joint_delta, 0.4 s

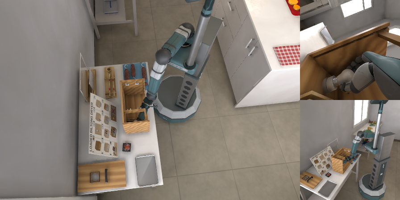R joints -86 68 97 -56 -25, 110 663 865, 30 56 -77, -28 83 49, 40, tips 15 17 125, 21 71 125, 4 71 126. Torso joints 736. Base. Camera -190 1060 2426, 18 -36 -92, -89 -46 1

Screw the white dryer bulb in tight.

R522493498544899482t501515498i500492498m501495499 B500500500
